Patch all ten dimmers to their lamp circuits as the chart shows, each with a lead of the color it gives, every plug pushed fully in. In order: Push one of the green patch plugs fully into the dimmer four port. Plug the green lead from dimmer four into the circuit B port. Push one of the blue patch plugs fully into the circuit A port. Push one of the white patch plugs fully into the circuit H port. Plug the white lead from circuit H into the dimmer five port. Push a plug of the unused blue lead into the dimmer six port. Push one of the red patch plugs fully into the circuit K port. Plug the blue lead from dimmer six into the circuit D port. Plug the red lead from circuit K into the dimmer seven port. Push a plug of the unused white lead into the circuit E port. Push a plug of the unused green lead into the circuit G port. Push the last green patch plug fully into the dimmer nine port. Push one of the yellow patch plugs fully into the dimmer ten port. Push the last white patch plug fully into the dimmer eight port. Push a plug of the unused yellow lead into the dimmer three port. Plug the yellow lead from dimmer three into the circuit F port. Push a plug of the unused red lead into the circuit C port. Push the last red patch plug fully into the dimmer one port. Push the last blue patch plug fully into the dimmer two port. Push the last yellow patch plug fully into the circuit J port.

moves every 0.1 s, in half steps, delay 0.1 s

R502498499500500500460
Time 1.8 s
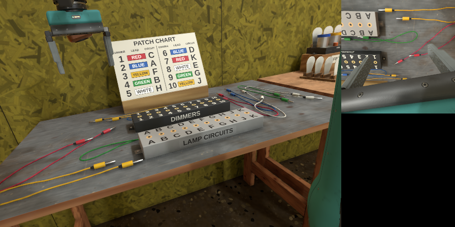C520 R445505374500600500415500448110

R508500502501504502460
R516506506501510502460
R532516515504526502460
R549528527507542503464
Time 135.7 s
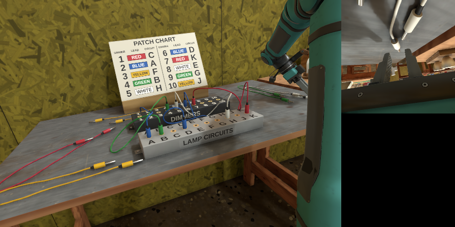C520 R647565450556571457561500579027

R499524496492500488500
R498514497
hold
hold
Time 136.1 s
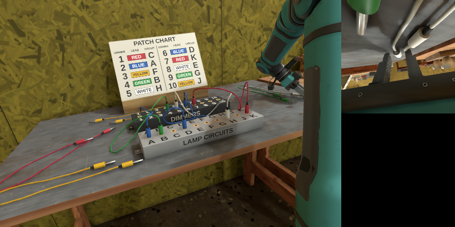C520 R647569449561564453561500579027

hold
R501498497
hold
R501498497500500500472
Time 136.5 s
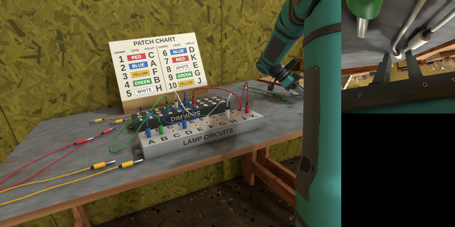C520 R647569449561564453561500579027

hold
hold
hold
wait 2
R499484498503500505500
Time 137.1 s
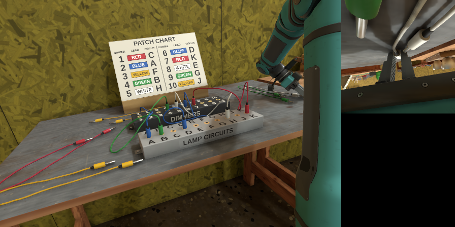C520 R647569449561564453561500579012

R499466498508500509500
R495432496515500519500
R488400493522500526500
R479366490525500531500
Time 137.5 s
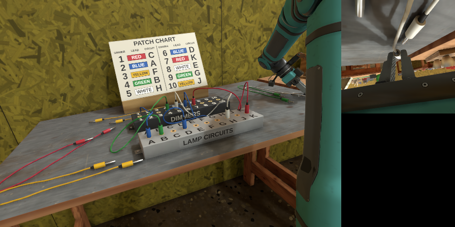C520 R647564449557570456561500579012

R470344484526500533500
R461336480525500531500
R447340475524500529500
R430360467522500529500
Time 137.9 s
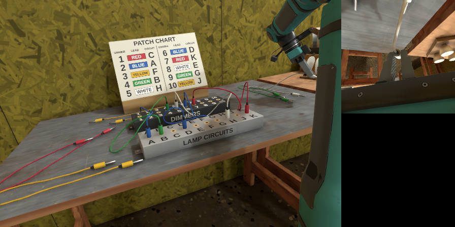C520 R643541447543584467561500579012

R413384459520500527500
R392418449520500527500
R373446442520500527500
R354472443520500527500
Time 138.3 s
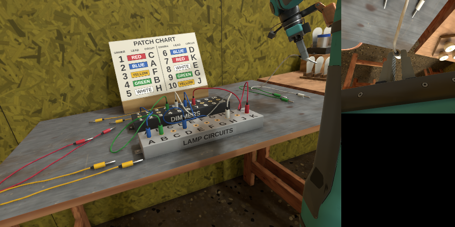C520 R629524441531592477561500579012

R340486447522502529500
R330496457522502529500
R325498467522502529500
R320500478522500529500
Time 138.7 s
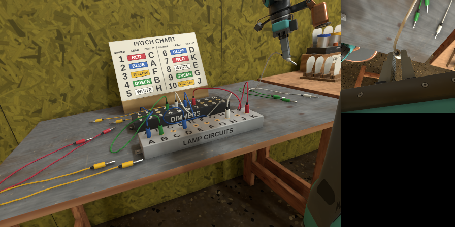C520 R604521434517598488562499579012

R320500485522500529500
R319500488523500531500
R319500488523500531500
R320498482523500531500
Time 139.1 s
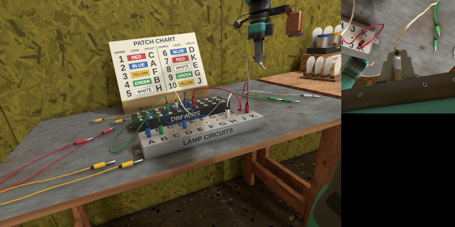C520 R577521431502600499562499579012

R322498474522500529500
R323498464520500530500
R325500453520500530500
R330500439523500531500
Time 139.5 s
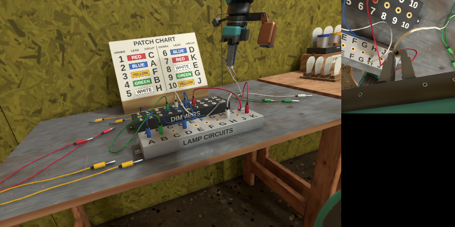C520 R549521428487599511562499579012

R339500427523500531500
R356498408523500531500
R377498394523500531500
R409502378522500529500
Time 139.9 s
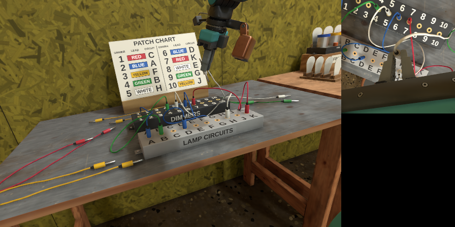C520 R524521416473594523562499578012

R440510369520500527500
R466528379519500526500
R480550401518500524500
R488584431517500522500
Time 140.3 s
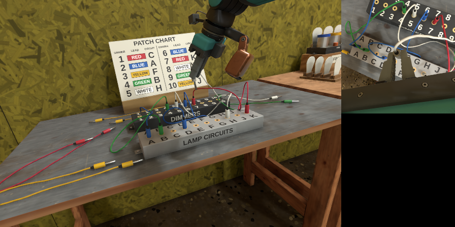C520 R514523397460585533562499578012

R495608456513500520500
R497614478510500515500
R499602488507500510500
R501574494
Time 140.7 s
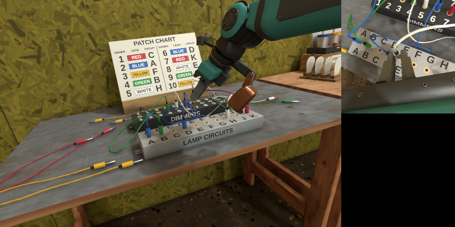C520 R513539390451578539562500578012

R501548497
R502524499
hold
hold
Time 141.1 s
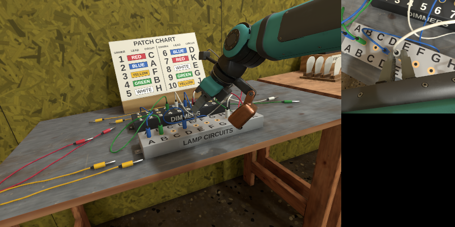C520 R513547390450577540562500578012

hold
R500500500
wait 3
R501500502
hold
hold
R501500502501500502500
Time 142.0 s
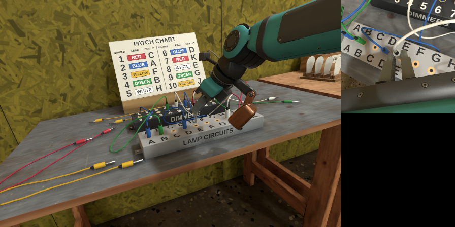C520 R513547390450577540562500578012

hold
hold
hold
hold
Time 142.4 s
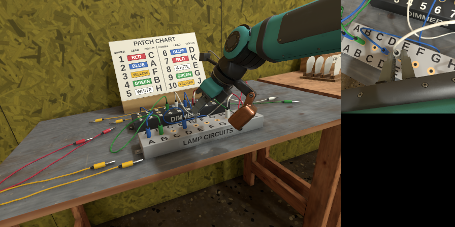C520 R513548390450576540562500578012

R502500499
R502504499
R502508499502500499500
R500512500
R500512500
R500514500
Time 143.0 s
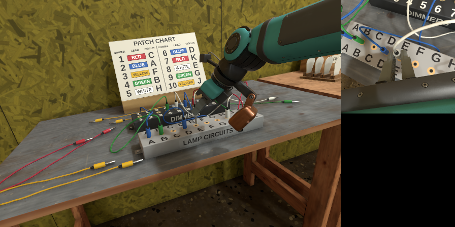C520 R513549390450576541562500578012

R500514500
R500514500
R502514499
R502514499
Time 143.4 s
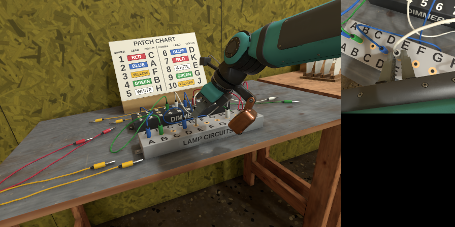C520 R513551390450576541562500578012

R502514499
R500514500
R500514500
R501514502
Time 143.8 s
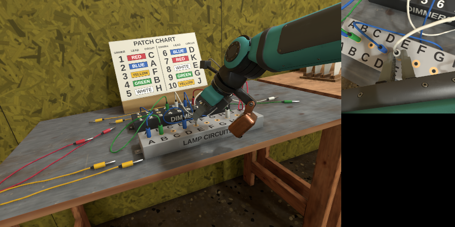C520 R513553390449576541562499578012

R501514502
R503516501
R500518500
R501520502
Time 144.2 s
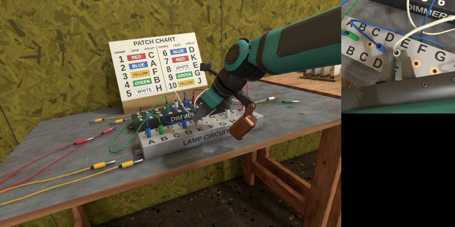C520 R513555390449576541562500578012

R501520502
R501520502
R499520503
R499520503
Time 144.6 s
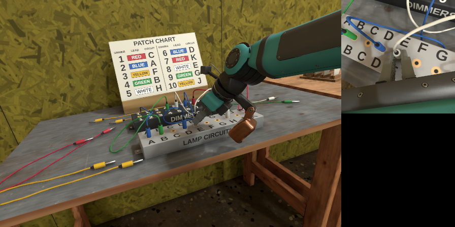C520 R513557390449576541562500578012

R499522503
hold
hold
R501500502499500498500
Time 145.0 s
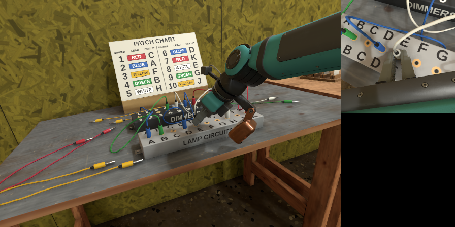C520 R513557390449575541562499578012

hold
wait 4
R500498500500500500500
hold
hold
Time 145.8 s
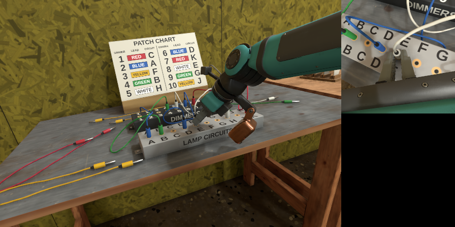C520 R513557390449575541562500578012

hold
R500500500499500498510
R503498501499500498506
R507488496
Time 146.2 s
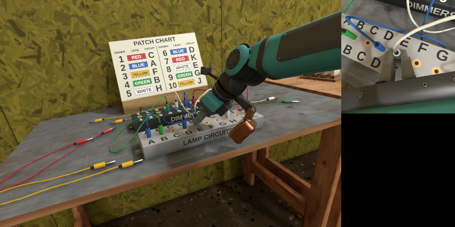C520 R513557390449576541562500578014

R513470491499500498500
R523434487493498493500
R528400488488496486500
R531372496482494476500
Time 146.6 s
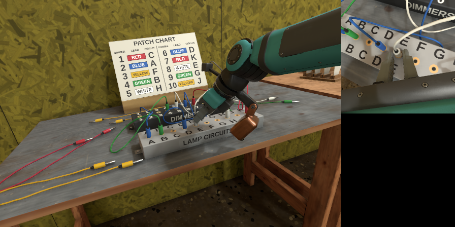C520 R515554389450577540562500578018

R534358504476492468500
R547366520474490464500
R562382536475490466500
R587410555478488471500
